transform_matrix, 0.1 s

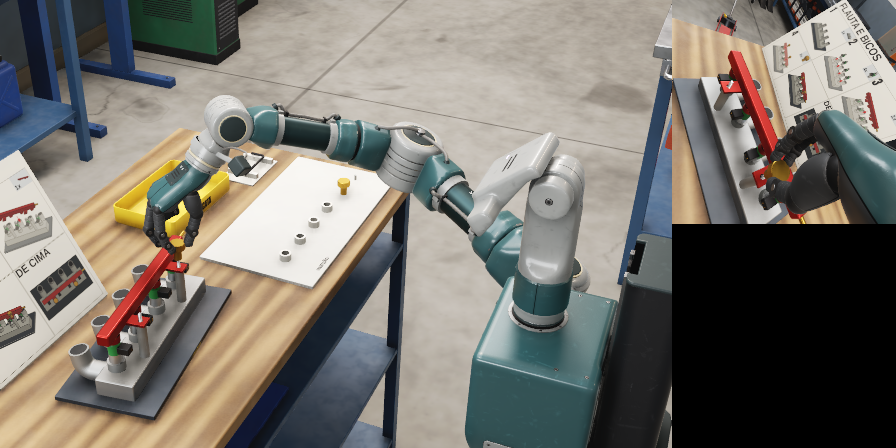R 663 -71 168, 1 0 -100, 68 74 1, 17, tips 16 29 124, 25 60 126, 7 63 125, -10 43 56, -22 42 51. Base. Camera -80 1056 1053, 32 -78 -54, -92 -38 1
matrix: -0.737 0.676 0.008 0.663 0.676 0.737 0.002 -0.071 -0.005 0.007 -1.000 0.168; gripper: 0.017; thumb: 0.016 0.029 0.124; index: 0.025 0.060 0.126; middle: 0.007 0.063 0.125; ring: -0.010 0.043 0.056; little: -0.022 0.042 0.051
base: 0.000 0.000 0.000

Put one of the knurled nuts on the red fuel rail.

matrix: -0.737 0.676 0.009 0.664 0.676 0.737 0.001 -0.070 -0.005 0.007 -1.000 0.159; gripper: 0.002; thumb: 0.020 0.057 0.114; index: 0.022 0.046 0.120; middle: 0.005 0.049 0.119; ring: -0.011 0.042 0.056; little: -0.021 0.041 0.052
